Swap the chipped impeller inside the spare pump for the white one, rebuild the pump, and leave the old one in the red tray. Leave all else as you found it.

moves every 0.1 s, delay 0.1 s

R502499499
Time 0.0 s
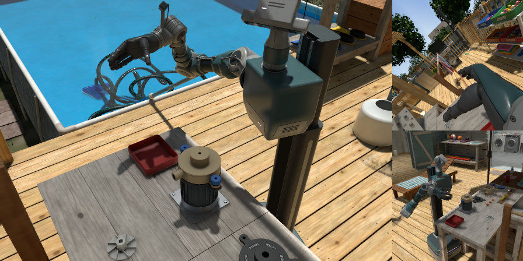C538 R447625492488522403401503513096t515488623i521606624m504606625r487607622l472604602e491677588

R502498499
R501494499e501496501
R501488499e502490501
R501482499e502484501
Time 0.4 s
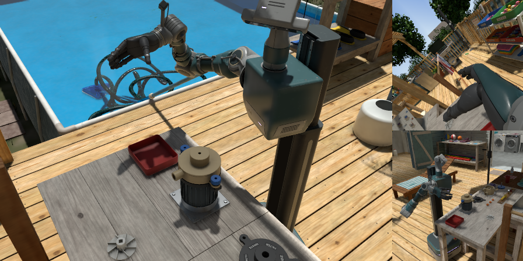C538 R447623492488522403401503513096t515488623i521606624m504606625r487607622l472604602e491675588

R502478498e501480500
R502474498e499476500
R502472499e499474500
R501474499e500476501
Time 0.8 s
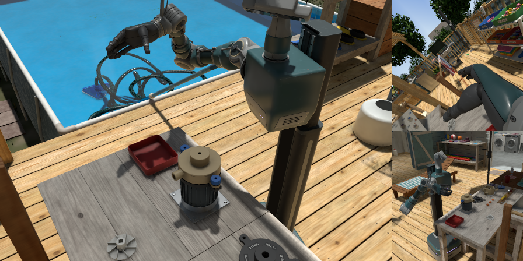C538 R447614492488522403401503513096t515488623i521606624m504606625r487607622l472604602e490668588

R501477499e502479501
R501478499e502480501
R502477499e501479501
R502478499e501480501
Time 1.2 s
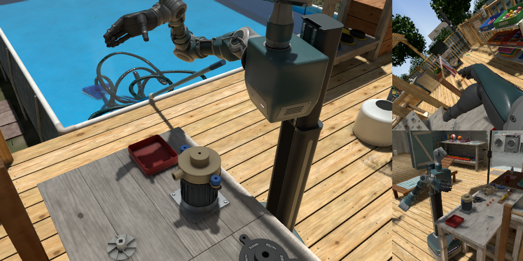C538 R447605492488522403401503513096t515488623i521606624m504606625r487607622l472604602e490658588

R501479499e502481501
R501478499e502480501
R502478499e502480501
R502478499e502480501
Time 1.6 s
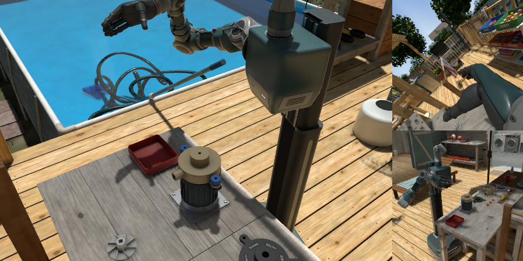C538 R447596492488522403401503513096t515488623i521606624m504606625r487607622l472604602e490649588

R502478499e502480501
R501478499e502480501
R501479499e502481501
R501479499e502481501
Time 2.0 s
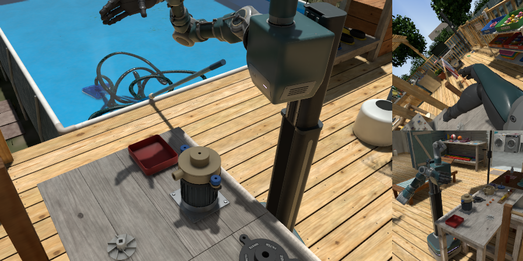C538 R447587492488522403401503513096t515488623i521606624m504606625r487607622l472604602e490640588

R502479499e502481501
R502479498e502481501
R502479498e502481501
R502481498e503483501
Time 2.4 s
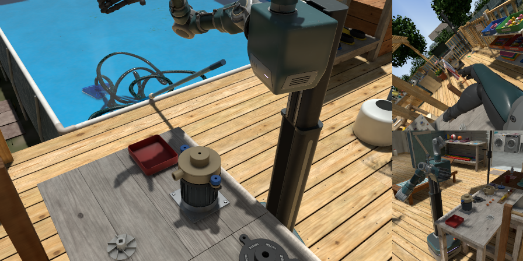C538 R447579492488522403401503513096t515488623i521606624m504606625r487607622l472604602e490632588

R502486499e505487501
R502492499e504493501
hold
hold
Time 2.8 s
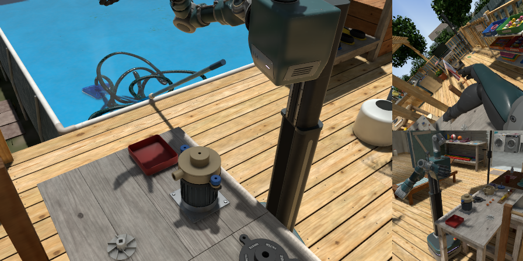C538 R447575492488522403401503513096t515488623i521606624m504606625r487607622l472604602e491626588

hold
hold
B499501501
B493505508
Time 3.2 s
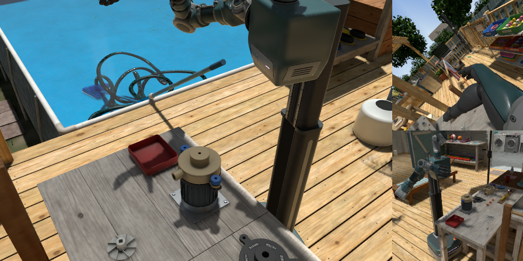C538 R447574492488522403401503513096t515488623i521606624m504606625r487607622l472604602e491626588

B482513521
B468522537
B457530549
B450534556
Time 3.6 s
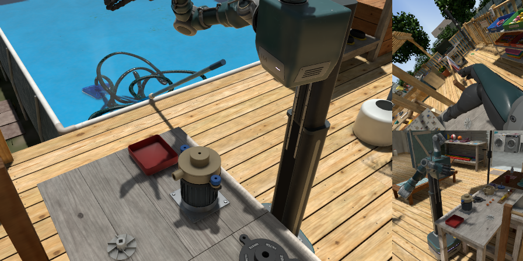C538 R457575481495522403400503506096t515488623i521606624m504606625r487607622l472604602e493625582

B449535557
B453531553
B462526544
B473518532
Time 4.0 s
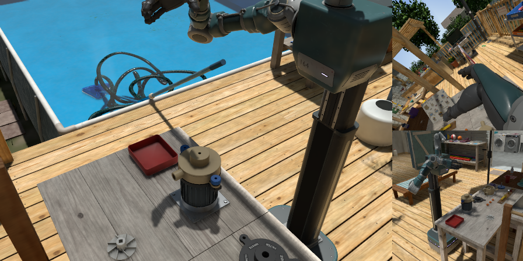C538 R486574457510522403400503491096t515488623i521606624m504606625r487607622l472604602e504626563

B487509516
hold
hold
hold
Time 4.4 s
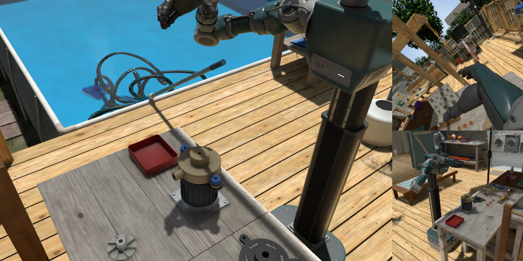C538 R492574453514522403401503487096t515488623i521606624m504606625r487607622l472604602e509626556

hold
hold
hold
hold
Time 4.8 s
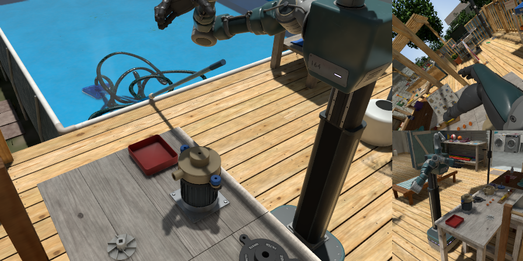C538 R492574452514522403401503487096t515488623i521606624m504606625r487607622l472604602e508626556

hold
hold
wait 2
Ri499500500m500490500r500497501
Ri497500500m500466493r500476499l501488505
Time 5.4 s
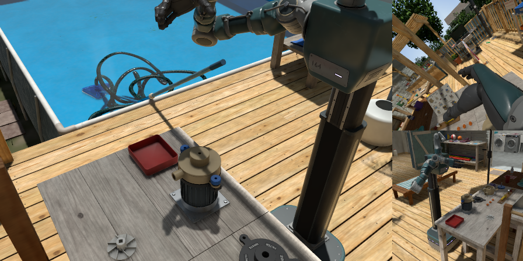C538 R492574452514522403401503487096t515488623i521606624m504606625r487607622l472604602e509626556

Ri495500500m501446471r501442481l505457504
Ri495500500m502452457r502441455l507438480
Rm501475463r503464451l505452456
Rl503480459
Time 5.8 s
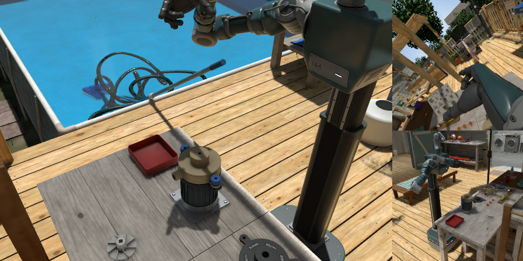C538 R492574452514522403401503487075t515488623i516605624m505551597r489549601l476558604e509626556

Rm501498493
Rm501500495r500500497l500501492
Rm500500496r500500498
Rr500500498
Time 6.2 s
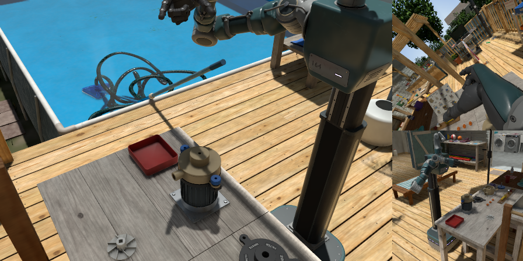C538 R492574452514522403401503487072t515488623i515605624m506543577r490539570l479538562e509626556

Rr500500498
hold
Rr500500499
Rr500501499
hold
R505500497499499498500r500501499
R509501494498496494500e501499502
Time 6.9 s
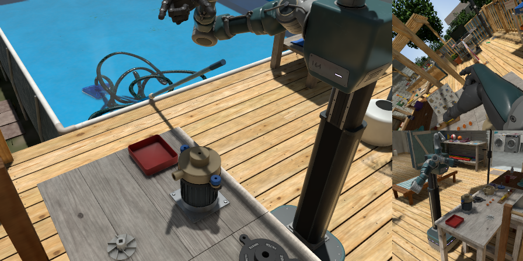C538 R492574452514522403401503486072t515488623i515605624m506544575r490540567l478539560e509626556

R513503490497494489500e501497504
R516503487495492485500e501496505
R520504485494490480500e501496504
R524504484493488474500e502495505
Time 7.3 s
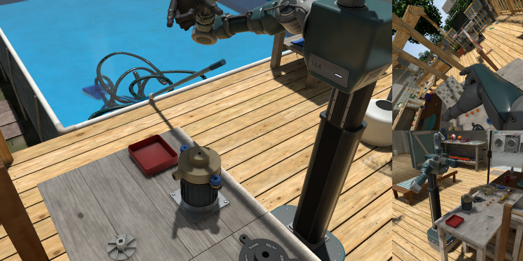C538 R497575448526513404405519477072t515488623i515605624m506544575r490540566l478539560e508625557

R526504484493488468500e502493507
R527504485493488462500e502492507
R526503486494488457500e501491508
R523502487495488451500e501491507
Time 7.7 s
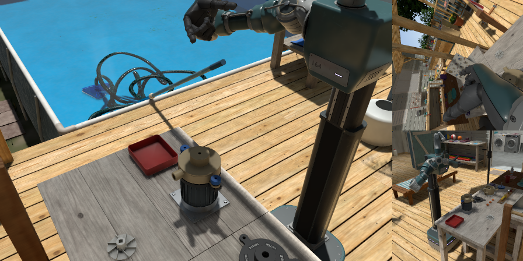C538 R508576442541487410429557459072t515488623i515605624m506544575r490540566l478539560e508622558

R518501488496489446500e502490508
R513501489497492440500e503489509
R506502491499494436500e504488510
R498504492501496432500e504489510
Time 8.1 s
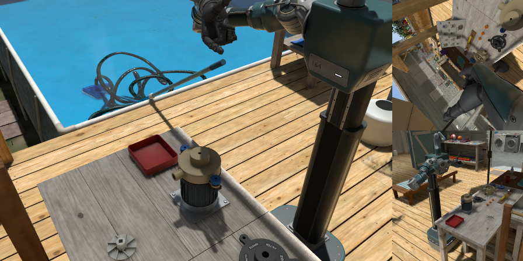C538 R513576438527452417494586449072t515488623i515605624m506544575r490540566l478539560e509618561

R489507493502498429500e504489508
R481512493503501427500e504490509
R474519494504503426500e505491510
R469526496505506425500e505490509
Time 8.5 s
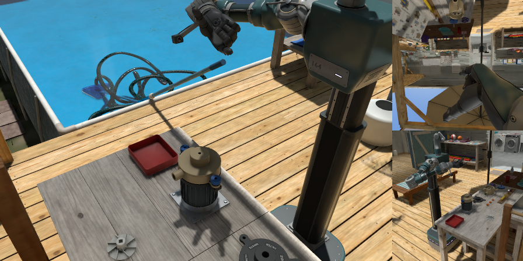C538 R505580435475453416570551451072t515488623i515605624m506544575r490540566l478539560e510613565

R467533499505508425500e506490510
R465539503504511426500e506489509
R465545507503514429500
R468550511502516432500
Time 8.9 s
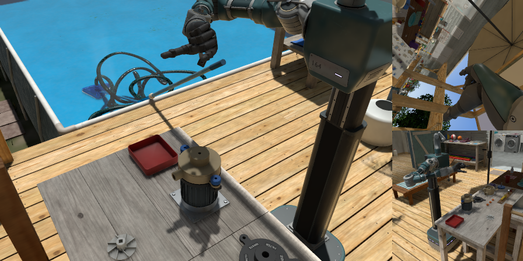C538 R489597436440507421575470441072t515488623i515605624m506544575r490540566l478539560e512608568

R472552515502518435500
R476553518501520439500
R481552521501522444500e507492509
R486551523501522450500e506490507
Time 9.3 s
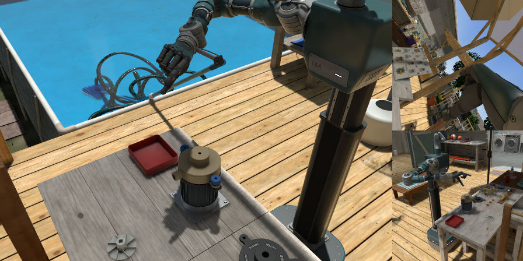C538 R478620443453561436507430429072t515488623i515605624m506544575r490540566l478539560e515606571

R490546524501521456500
R494542523501520461500
R497537521501518467500
R499529518501516474500
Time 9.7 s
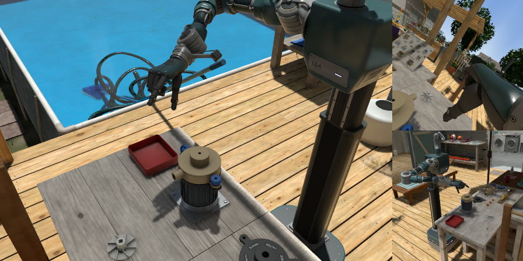C538 R475640454481583447447446435072t515488623i515605624m506544575r490540566l478539560e517603574

R501522515501513480500
R502516511501509486500
R502509506501505492500
R502504502
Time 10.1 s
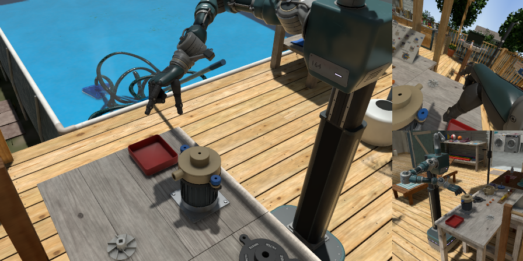C538 R475649460494586450425463445072t515488623i515605624m506544575r490540566l478539560e518602575

hold
R502499499500500500500
hold
hold
hold
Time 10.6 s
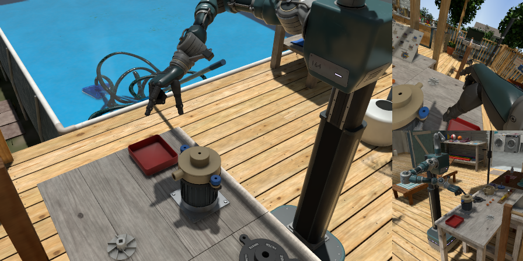C538 R475650460495587450423465446072t515488623i515605624m506544575r490540566l478539560e518602576

R503496499501500501500t500503501i500497501
R505495497503501500500i500492502
R510499493508501499500t500507501i500487501e492503492
R515507488514502498500t500512501i500486501e484508484
R519513485517502498500t500512500i500489500e479512476
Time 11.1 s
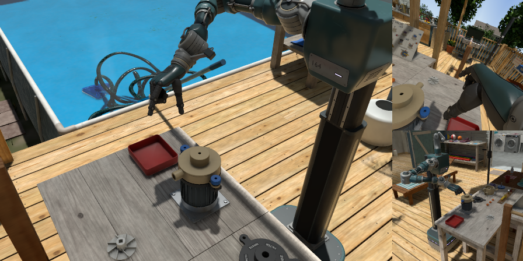C538 R476649459495589455423468445063t515492624i515597626m506544575r490540566l478539560e517603574

R521516485519503497500t500511500i500488500
R521516486519503497500t500511500i500489500
R521517486519503498500t500512500i500489500
R519522487518502498500t500511500i500495500
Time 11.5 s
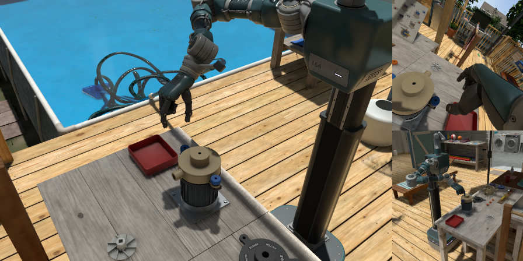C538 R484655454498598478420485442040t515507625i515581626m506544575r490540566l478539560e507609562

R516526488516502498500t500509500i500496500
R510525492510501499500t501513498i502483497m500500499r500500499l501500498
R506520496504501500500t500499500i500498500m501500500r500500499l500500499
R503512500t499500500i499500500
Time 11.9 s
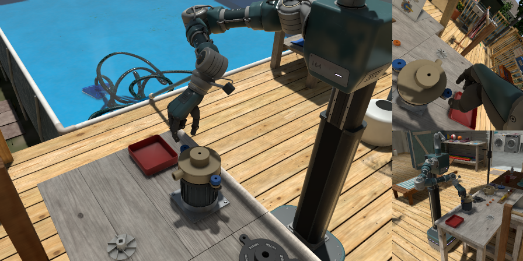C538 R490665450500600499418499443021t515521624i516571625m506543574r490540566l479539560e501616548

Ri499507501r500500501
Rm499500500
Rm499500500
hold
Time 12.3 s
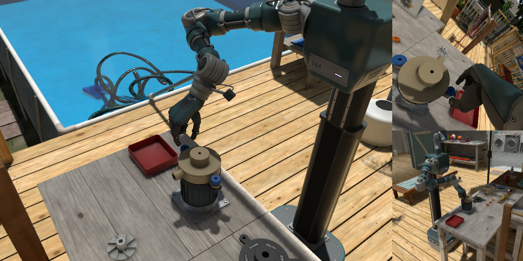C538 R490668450500600500418500443022t515520624i515572625m507543574r490540566l478539559e501618547

R501499500
hold
R502498500
hold
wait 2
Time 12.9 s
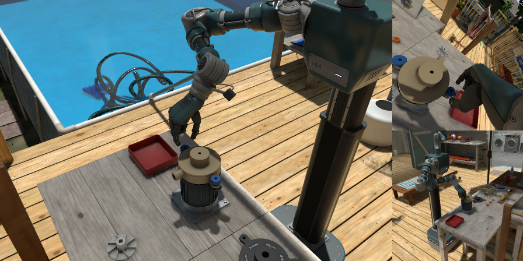C538 R490668450500600500418500443022t515521624i515573625m506543574r490540566l478539559e501617547

R501502500500503500500
R501504499500507500500
R501508499501511500500
R501510499501514500500
R501511499500516500500
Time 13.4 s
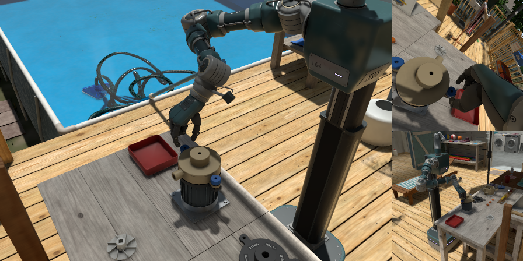C538 R490669450500600500413500450022t515521624i515573625m506543574r490540566l478539559e500619545

R501510499500516500500e497508487
R501510500500515500500
R501508500500513501500t501503500i500497500
R501507499500510500500t501509500i500492500
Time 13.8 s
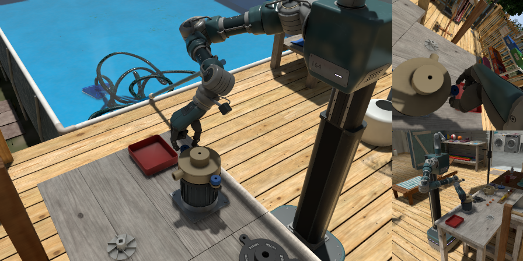C538 R490674450500600500404500471022t515521624i515573625m506543574r490540566l478539559e499623540

R501504499501507500500t501504500i500497500
R501502499t501515496i501486496m500500498r500500498l501501499
Rt500502500i500496500m501500500r500500499l501500500
Rt500499500i500499500m500500501
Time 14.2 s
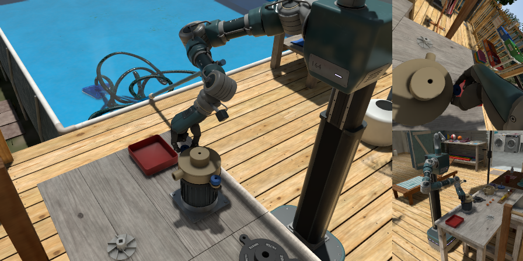C538 R490676450500600500402500481011t516529624i516567625m506543574r490540566l478539559e499626536

R502499500t501512497i502486496m500500499r500500499l500500499
Rt502526490i504473489m500500497r500500497l500500498
R502500500500497500500t503532486i505467485l501500497
R502499500500478500500m500500497r500500497l501501497
R502499500500456500500t503532486i506467485m500500497r500500497
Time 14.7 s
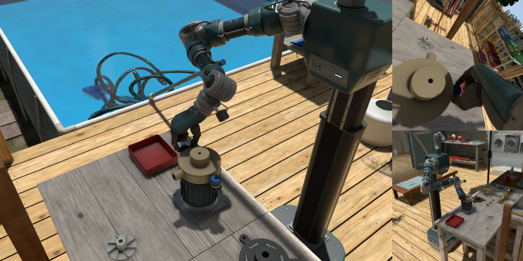C538 R490676450500600501403500477008t515531623i516565625m507543571r490540563l479539556e499626537

R502499500499444500500m500500497r500500497l500500498e510472544
R502499499499445500500t503524491i503474490l500500498e507469534
R501498499499464500500t501508498i501491498m500500501r500500501l500500501
Rt501500500i499500500m500500502
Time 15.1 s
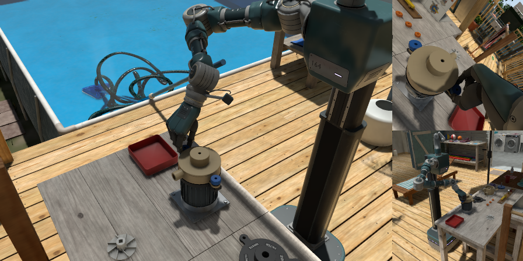C538 R490676450500600501442501418008t514531623i519565625m507543568r490540560l479540554e502616551

Rt500499500i499501500
R502500499500503500500t500499500i500502500
R502500499500522500500t500499500i500503500e500514493
R501500501500540500500t500494500i500507500m500500501r500500501
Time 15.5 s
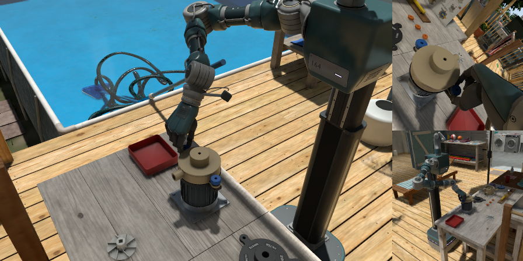C538 R490676450500600500444500417012t515528624i517567625m507543570r490540562l479540555e502614552

R497500507500534501500t500492500i499507500m500500503r500500502l500500502
R493499515500516501500i499504500
R501499522t501497500i499500500m500500503r500500502
R512499523i499499500r500500502l500500502
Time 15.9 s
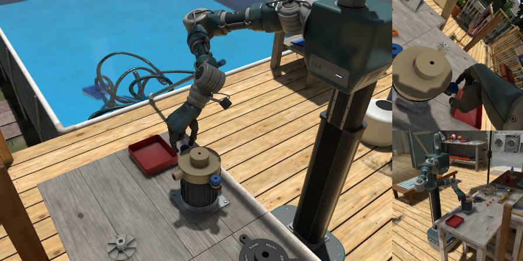C538 R488676454500600500418500443023t515520624i516574625m507543573r491540563l479540557e502619550

R517500510
R514500494r500500502
R510500483l500499501
R510499479i501500500
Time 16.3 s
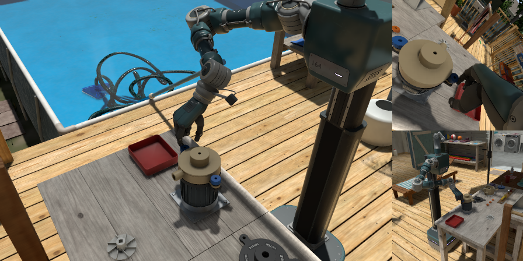C538 R493676457499600500417500444023t515520624i514573625m507543574r491540566l479540559e504619554

R513499476
R513499474
R496500476i503487500
R475499480i503489499
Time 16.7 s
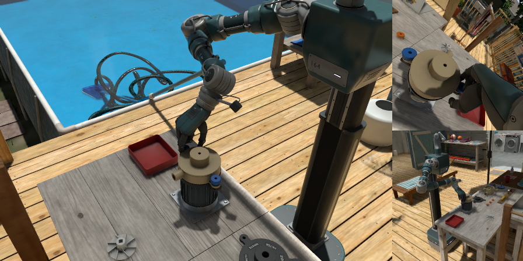C538 R495676449499600501417500444025t515520624i513577625m507543574r491540566l478539560e501623545

R475499488
R483499501i501498500
R489499511t502505500i499503500
R488499515t500508500
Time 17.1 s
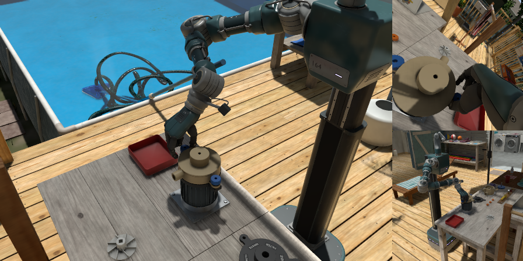C538 R487676446500600500418500443027t518514624i516569625m507543574r491540566l478539560e500623542

R486500517t496509500i499503500e504489518
R489500519t492512499
R509499523t493514499
R532499525t498506499
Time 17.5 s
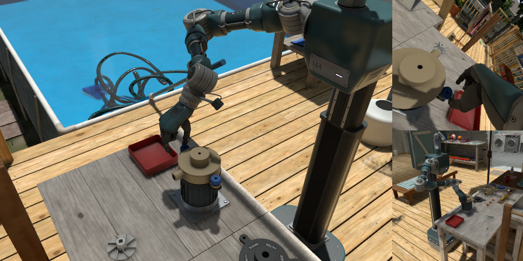C538 R483676453500600500417500444021t515522624i515573625m507543574r491540566l478539560e502619549

R534499513t501498500
R522499497t502496500
R512500484
R510500480
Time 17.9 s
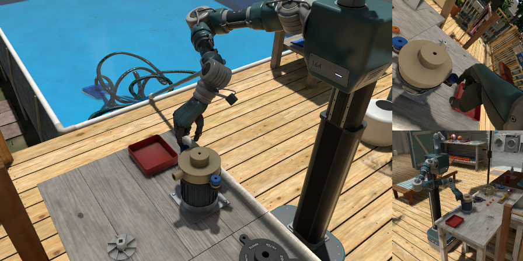C538 R493676457499600500417499444022t515522624i514574625m507543574r491540566l478539560e504619554

R513500475t500499500
R514500475i502494500
R500500487i503487500e497500493
R483499500i502489500e499491506
